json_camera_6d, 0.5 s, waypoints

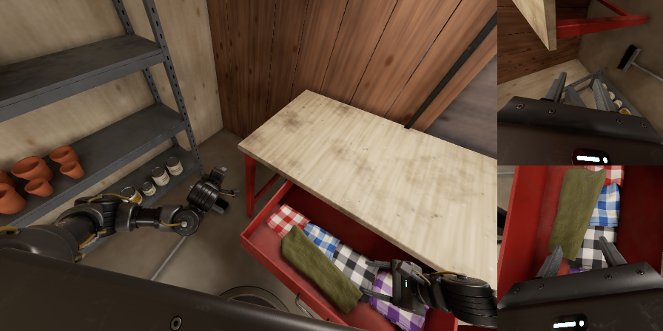R 366 339 567, -45 29 84, 35 -81 47, 69. L -112 43 753, 9 -23 97, -42 87 24, 50. Base. Camera 1458, 0 -64 -77
{"right": {"position": [0.366, 0.339, 0.567], "rotation": [-0.820, -0.508, -0.265, 0.352, -0.811, 0.467], "gripper": 0.069}, "left": {"position": [-0.112, 0.043, 0.753], "rotation": [0.901, 0.434, 0.016, -0.424, 0.872, 0.245], "gripper": 0.050}, "base": [0.000, 0.000, 0.000]}

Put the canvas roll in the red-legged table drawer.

{"right": {"position": [0.356, 0.407, 0.595], "rotation": [-0.480, -0.777, -0.408, 0.580, -0.630, 0.517], "gripper": 0.069}, "left": {"position": [-0.112, 0.043, 0.753], "rotation": [0.901, 0.434, 0.016, -0.424, 0.872, 0.245], "gripper": 0.050}, "base": [0.000, 0.000, 0.000]}
